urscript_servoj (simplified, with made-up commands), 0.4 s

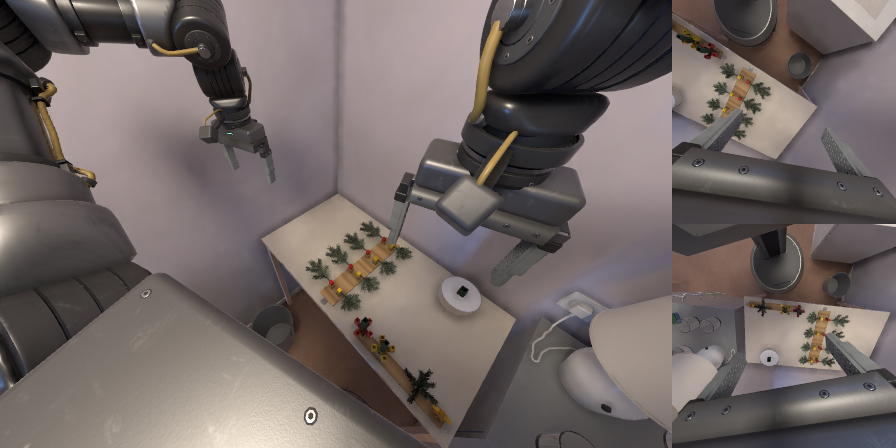R joints 140 4 -88 116 -68 46 -147, 312 0 650, 0 0 -100, 0 100 0, 110. L joints 147 54 -141 111 -78 28 136, 434 451 544, 0 0 -100, 0 100 0, 110. Torso joints 933. Base. Camera 114 40 868, 60 32 -74, 48 -88 0
right: servoj([2.4404, 0.0771, -1.5295, 2.0308, -1.1849, 0.8047, -2.5733])
right: rq_move(0)
left: servoj([2.5736, 0.9377, -2.4677, 1.9459, -1.3660, 0.4855, 2.3747])
left: rq_move(0)
set_torso([0.933])
set_base([0.000, 0.000, 0.0000])

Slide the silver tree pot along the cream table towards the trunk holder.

right: servoj([2.4422, 0.0828, -1.5232, 2.0402, -1.1842, 0.8061, -2.5653])
left: servoj([2.5738, 0.9349, -2.4638, 1.9500, -1.3658, 0.4863, 2.3814])
set_base([0.000, 0.000, -0.1698])
